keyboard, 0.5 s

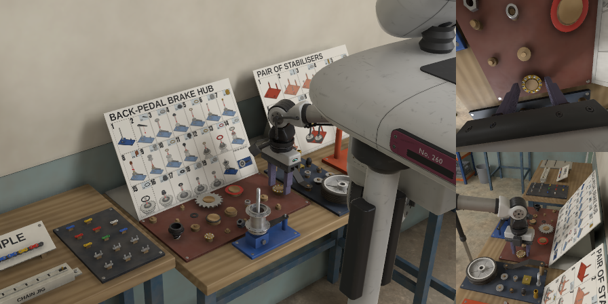R 150 924 1545, 0 100 0, -62 0 78, 52. Camera 948, 0 47 88, 100 -1 0

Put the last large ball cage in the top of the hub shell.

> r10 x17
